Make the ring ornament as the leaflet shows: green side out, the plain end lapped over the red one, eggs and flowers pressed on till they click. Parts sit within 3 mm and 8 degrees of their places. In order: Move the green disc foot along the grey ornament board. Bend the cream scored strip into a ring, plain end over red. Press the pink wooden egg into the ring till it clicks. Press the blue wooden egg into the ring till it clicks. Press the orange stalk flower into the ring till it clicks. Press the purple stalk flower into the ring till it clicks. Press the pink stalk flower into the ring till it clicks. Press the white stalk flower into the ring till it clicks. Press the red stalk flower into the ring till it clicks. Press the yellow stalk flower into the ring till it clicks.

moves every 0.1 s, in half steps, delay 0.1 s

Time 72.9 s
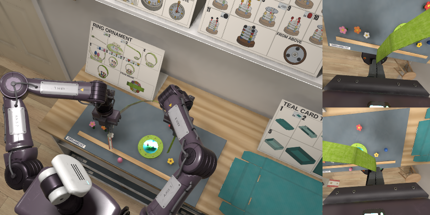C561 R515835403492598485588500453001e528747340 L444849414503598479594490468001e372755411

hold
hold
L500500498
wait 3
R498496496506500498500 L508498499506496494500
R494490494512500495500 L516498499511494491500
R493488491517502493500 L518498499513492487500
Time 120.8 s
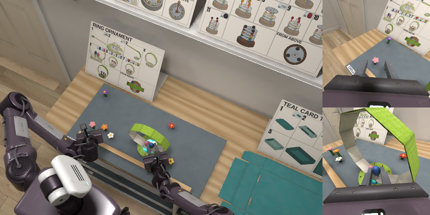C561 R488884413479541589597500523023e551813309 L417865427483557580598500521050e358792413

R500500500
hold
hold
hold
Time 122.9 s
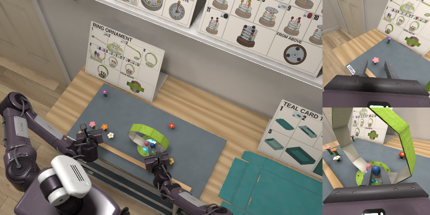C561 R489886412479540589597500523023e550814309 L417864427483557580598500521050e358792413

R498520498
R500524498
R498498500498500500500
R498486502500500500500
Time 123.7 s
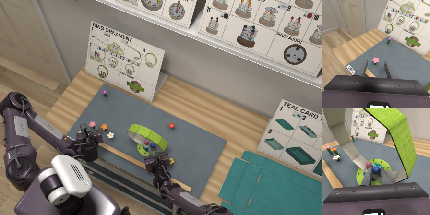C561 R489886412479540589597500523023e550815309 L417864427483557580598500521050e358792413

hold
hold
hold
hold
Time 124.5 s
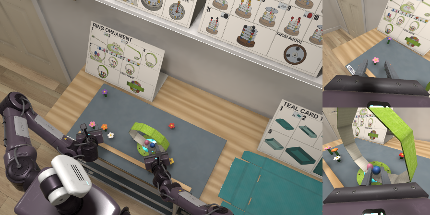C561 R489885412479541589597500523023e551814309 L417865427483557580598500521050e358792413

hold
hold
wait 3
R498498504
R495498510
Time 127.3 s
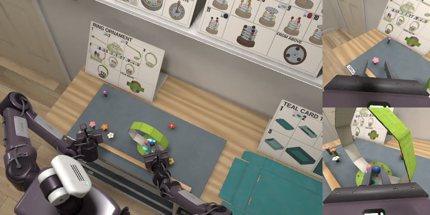C561 R488886414478541589597500524023e550815310 L417864427483557580598500521050e358792413

R498492494
R498492496498500498500
hold
hold
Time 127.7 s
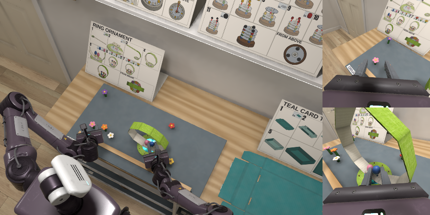C561 R488885414479543588597499524023e550814310 L417865427483557580598500521050e358792413

hold
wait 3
R500500496
R501502492
R501504490
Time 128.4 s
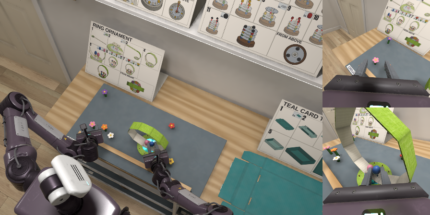C561 R488885414479543588597499524023e550814310 L417865427483557580598500521050e358792413

R501506492
R502506496
R500508500
R500510500
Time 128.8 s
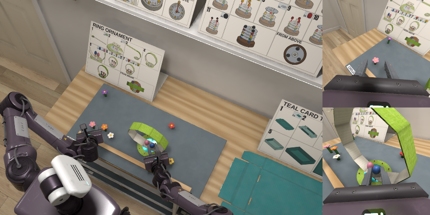C561 R488887412479543588597499524023e550814309 L417865427483557580598500521050e358792413

R500514498
R500518498
R500522498
R500500500498500500500
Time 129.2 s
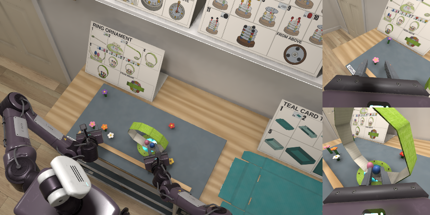C561 R489887413479541589597499524023e550815309 L417864426483557580598500521050e358792413

hold
hold
hold
hold
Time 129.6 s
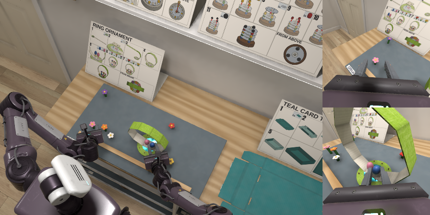C561 R489887413479541589597500524023e550815309 L417865427483557580598500521050e358792413

hold
R498496494494500498500
R499490492492500497500
hold
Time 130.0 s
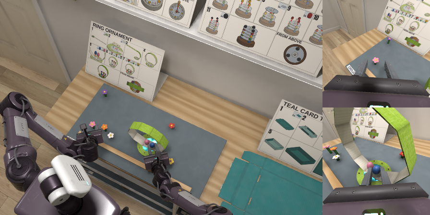C561 R488887412479543588597499524023e550814309 L417865427483557580598500521050e358792413

R500494498
hold
hold
hold
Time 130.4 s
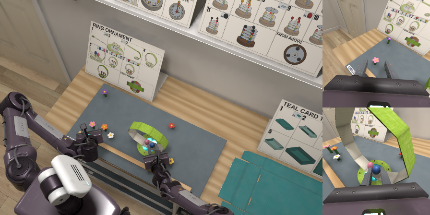C561 R489885412479545587597499524023e551813309 L417865427483557580598500521050e358792413

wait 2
R498500506
R499500512
R499498508
hold
R498498498
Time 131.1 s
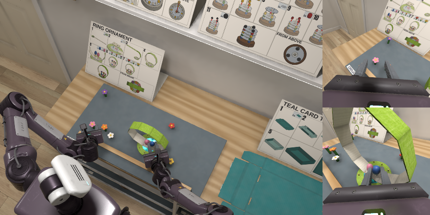C561 R489886414479544587597499523023e550813310 L417865427483557580598500521050e358792413

hold
hold
hold
R498500500
R498504500
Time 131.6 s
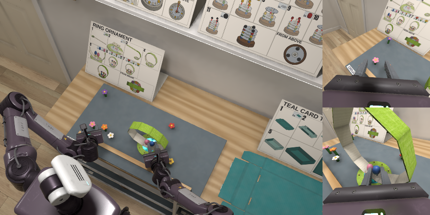C561 R488885414479544587597499523023e550813310 L417865427483557580598500521050e358792413

R498506498
R498508498
R500510498
R500512498
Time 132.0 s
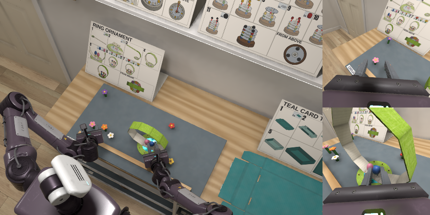C561 R488886414479544587597499523023e550814310 L417864427483557580598500521050e358792413

R500516498
R500520498
R500500500500500500500
R500500498496500500500
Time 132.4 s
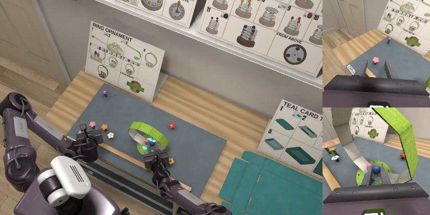C561 R488887414479542588597499523023e549815310 L417864426483557580598500521050e358792413

hold
hold
hold
hold
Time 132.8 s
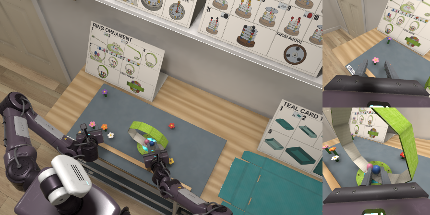C561 R488886415479544588597500523023e550814310 L417865427483557580598500521050e358792413

R500500496
R500496494498498498500
R500492494
R500490496
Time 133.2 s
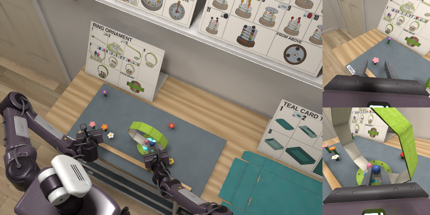C561 R488886414479545587597499524023e550814310 L417865427483557580598500521050e358792413

hold
hold
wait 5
R498500498
R496502498
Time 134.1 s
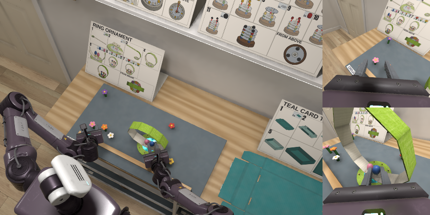C561 R488885414479545587597499524023e551813309 L417865427483557580598500521050e358792413

R498506498
R498508498
R498510498
R498510498
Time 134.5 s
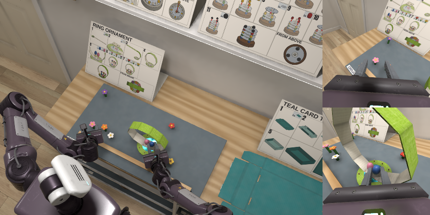C561 R488887414479544587597499524023e550814310 L417865427483557580598500521050e358792413

R500514498
R500518498
R500522496
R498524496
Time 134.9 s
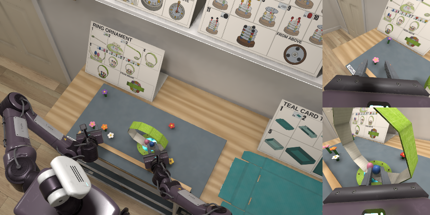C561 R488887414479542588597499524023e550815310 L417864426483557580598500521050e358792413

R500500498496500500500
hold
hold
hold
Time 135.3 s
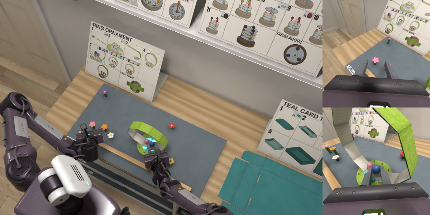C561 R488887414479543588597499524023e550815310 L417865427483557580598500521050e358792413

hold
hold
R498496496496500498500
R498492494494500498500
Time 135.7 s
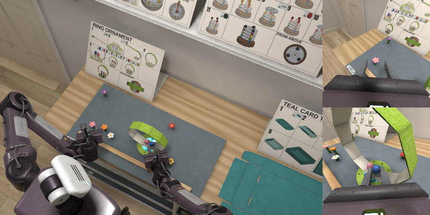C561 R488887414479545587597499524023e550814310 L417865427483557580598500521050e358792413

R498490496
hold
hold
hold
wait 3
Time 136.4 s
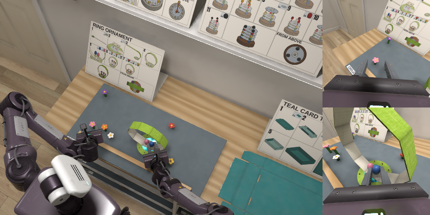C561 R488886414479546586597499524023e551813309 L417865427483557580598500521050e358792413

R500500498
R504500500
R504502502
R502504502
R500508498
R500510498
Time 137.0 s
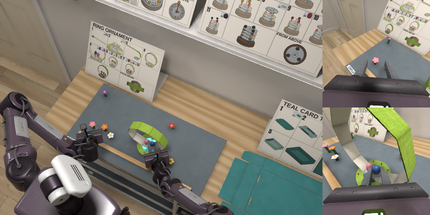C561 R489886414479546586597499524023e550813310 L417865427483557580598500521050e358792413

R498508498
R498508498
R500508498
R500508498
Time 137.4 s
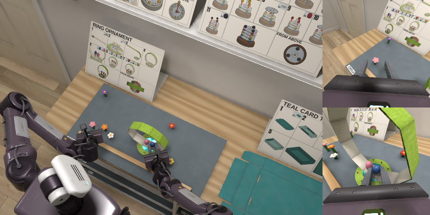C561 R489889414479546586597499524023e550815310 L417865427483557580598500521050e358792413

R500508498
hold
hold
hold
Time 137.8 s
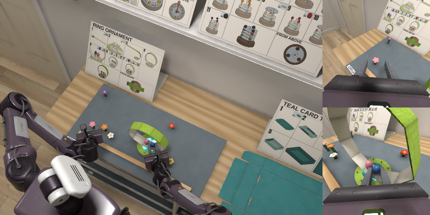C561 R489889414479545587597499524023e549815310 L417864427483557580598500521050e358792413

R500506498
R500508498
R500510498
R500512498
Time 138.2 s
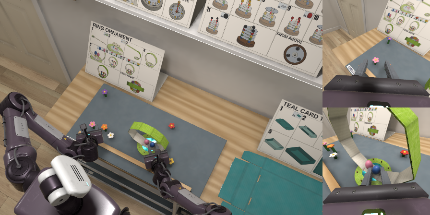C561 R489889414479545587597499524023e549815310 L417865427483557580598500521050e358792413

R500514498
hold
R500514496
hold
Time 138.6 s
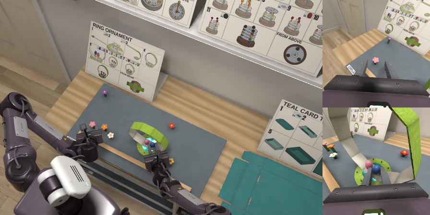C561 R489889414479544587597499524023e549816310 L417864426483557580598500521050e358792413

R500514496
hold
R500510496
R500490496
R500472496494500500500
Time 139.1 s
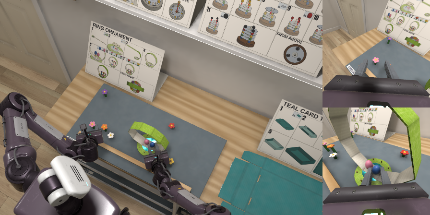C561 R489889414479544587597498524023e549816310 L417865427483557580598500521050e358792413

R500470498498500500500
R498486496
hold
hold
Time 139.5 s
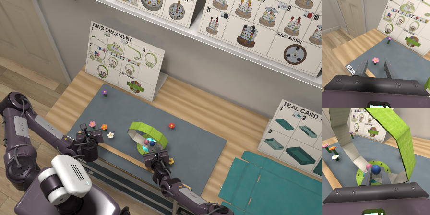C561 R489885414479546586597499524023e551813309 L417864427483557580598500521050e358792413

hold
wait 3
R498498496
R500502494
R500506496
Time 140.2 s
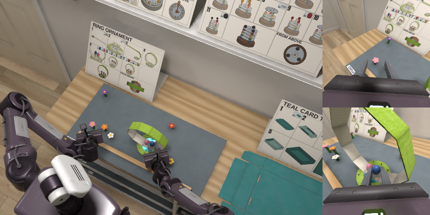C561 R489885414479546586597499524023e551813309 L417865427483557580598500521050e358792413

R500508498
R498510498
R498510498
R498512496
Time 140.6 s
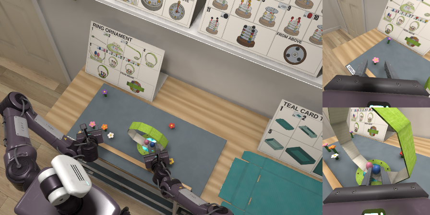C561 R489887414479546586597499524023e550814309 L417864427483557580598500521050e358792413

R498514494
R500506500
R500506500
hold
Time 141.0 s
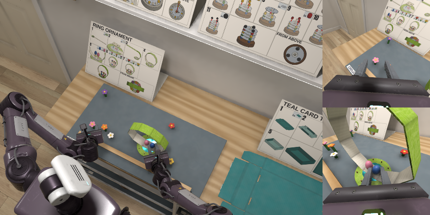C561 R489889413479546586597499524023e550815309 L417865427483557580598500521050e358792413

hold
hold
R500504498
R500506498
R500508498
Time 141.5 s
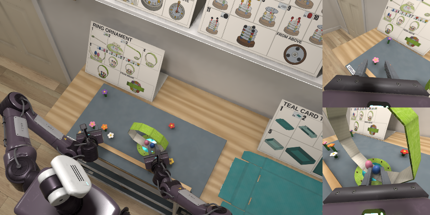C561 R489889413479546586597499524023e550815309 L417865427483557580598500521050e358792413

R500510498
R500512498
hold
R500514498
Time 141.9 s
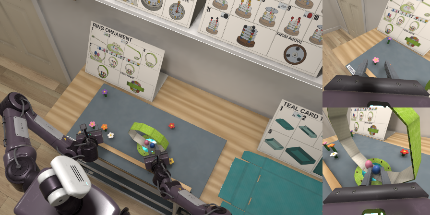C561 R489889413479545587597499524023e549816309 L417864427483557580598500521050e358792413

hold
hold
R500490498
R500470498
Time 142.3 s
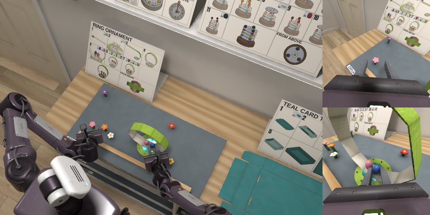C561 R489889413479545587597499524023e549816310 L417864427483557580598500521050e358792413

R498468500498500500500e510478501
hold
R498496496
hold
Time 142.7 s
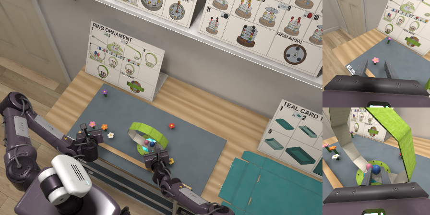C561 R489885413479547586597499524023e551812309 L417865427483557580598500521050e358792413

hold
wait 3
R498500502
R498502506
R498504504
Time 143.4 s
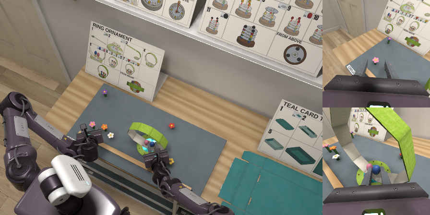C561 R489885413479547586597499524023e551813309 L417865427483557580598500521050e358792413

R500508500
R500508498
R498508498
R498512498
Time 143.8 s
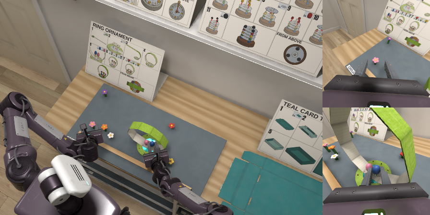C561 R489887414479547586597499524023e550813310 L417865427483557580598500521050e358792413

R498516498
R498518498
R498522498
hold
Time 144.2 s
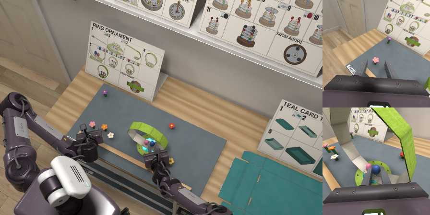C561 R488887415479545587597499524023e550814310 L417864426483557580598500521050e358792413

hold
hold
hold
hold
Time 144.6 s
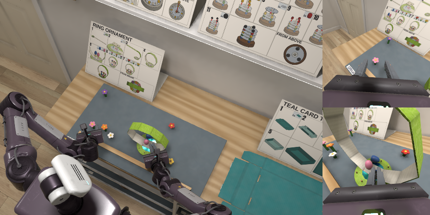C561 R488890415479547586597499524004e549815311 L417865427483557580598500521050e358792413

hold
hold
R502496498
hold
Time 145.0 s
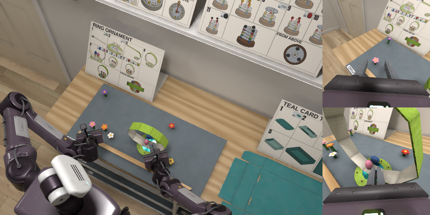C561 R488890414479547586597499524004e549815311 L417865427483557580598500521050e358792413

hold
hold
R498500498
R498502498
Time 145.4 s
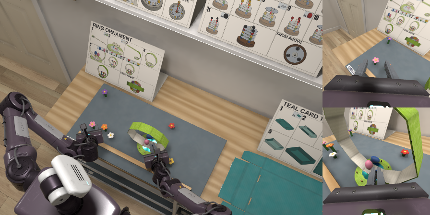C561 R489890414479547586597499524004e549815311 L417865427483557580598500521050e358792413

R498504498
R500504498
R500504498
R500506498
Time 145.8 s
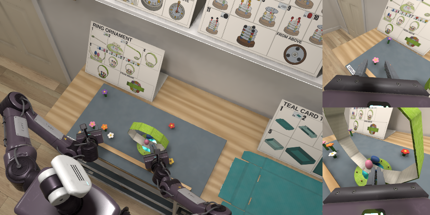C561 R488890414479547586597499524004e549815311 L417864427483557580598500521050e358792413

hold
hold
R500482498
R500462498
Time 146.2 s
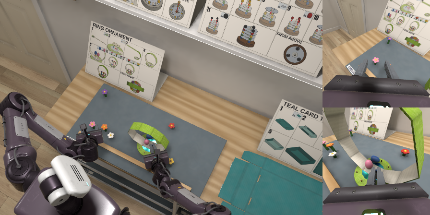C561 R489889414479547586597499524004e550815310 L417865427483557580598500521050e358792413

R498464500
hold
hold
R500498498
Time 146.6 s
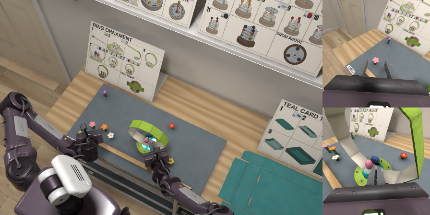C561 R488885414479547586597499524004e551813310 L417865427483557580598500521050e358792413

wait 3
R500498498500502500500
R500500498500508500500
R498504498500516500500
R498506498500520500500
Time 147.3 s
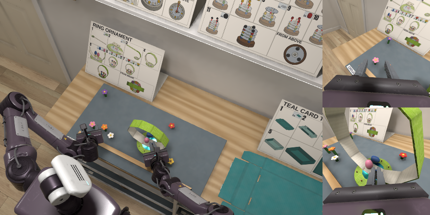C561 R489885414482547586598499522004e550813310 L417865427483557580598500521050e358792413

R498506498500522500500
R500508498500522500500
R498508498502520500500
R500508498502518500500
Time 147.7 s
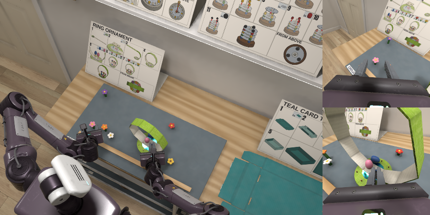C561 R488887414496548588600499506004e547819312 L417865427483557580598500521050e358792413

R500508498500512500500
R498506498
R500506498
R500506498
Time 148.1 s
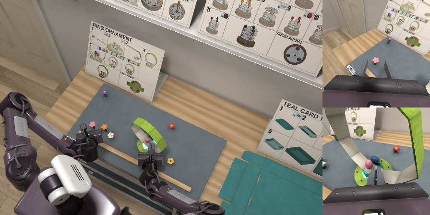C561 R488889414504548588600499496004e544822314 L417865427483557580598500521050e358792413

R500504498
hold
hold
hold
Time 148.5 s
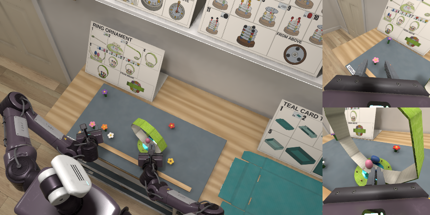C561 R488890414504547588600499497004e544823314 L417865427483557580598500521050e358792413

hold
R498500498
hold
hold
R498502496500500500514
R498502496500500500510
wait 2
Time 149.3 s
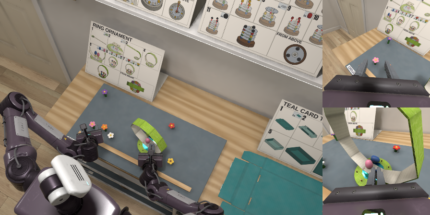C561 R488890414504547588600499496005e544823314 L417865427483557580598500521050e358792413

hold
hold
R500498498
R501490490
